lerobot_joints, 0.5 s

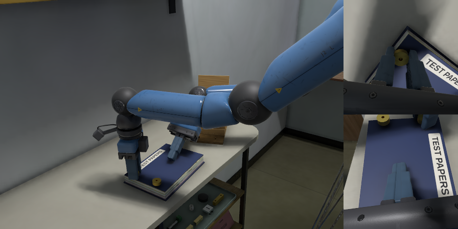R joints -18 22 67 47 -66 102, 584 104 849, 17 76 -62, 98 -14 10, 0. L joints 0 40 51 0 -91 -166, 660 211 844, 0 0 -100, 23 -97 0, 23. Torso joints 686. Base. Camera 271 812 1336, 36 -84 -41, -93 -37 -5
{"right_j1.pos": -17.9, "right_j2.pos": 22.5, "right_j3.pos": 66.6, "right_j4.pos": 47.5, "right_j5.pos": -66.0, "right_j6.pos": 101.9, "right_grip.pos": 0, "left_j1.pos": -0.4, "left_j2.pos": 40.0, "left_j3.pos": 51.3, "left_j4.pos": -0.1, "left_j5.pos": -91.2, "left_j6.pos": -166.3, "left_grip.pos": 24, "t1.pos": 686.5, "forward.pos": 0.0, "left.pos": 0.0, "turn_left.pos": 0.0}

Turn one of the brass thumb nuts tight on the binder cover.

{"right_j1.pos": -18.0, "right_j2.pos": 22.7, "right_j3.pos": 65.7, "right_j4.pos": 47.0, "right_j5.pos": -65.8, "right_j6.pos": 101.7, "right_grip.pos": 0, "left_j1.pos": -0.4, "left_j2.pos": 40.1, "left_j3.pos": 51.2, "left_j4.pos": -0.1, "left_j5.pos": -91.2, "left_j6.pos": -167.7, "left_grip.pos": 40, "t1.pos": 686.1, "forward.pos": 0.0, "left.pos": 0.1, "turn_left.pos": 0.0}
